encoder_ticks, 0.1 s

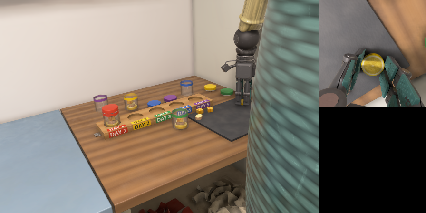R joints 137 21 -19 111 -3 -22 -55, 621 -510 28, 1 0 -100, 50 -86 0, 41. Torso joints 660. Base. Camera 16 326 447, 74 -54 -40, -61 -79 -8
3612,2284,1830,3310,2010,1795,1420,41,660,0,0,2048

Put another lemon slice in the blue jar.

3621,2280,1829,3311,2011,1786,1422,40,660,0,0,2048
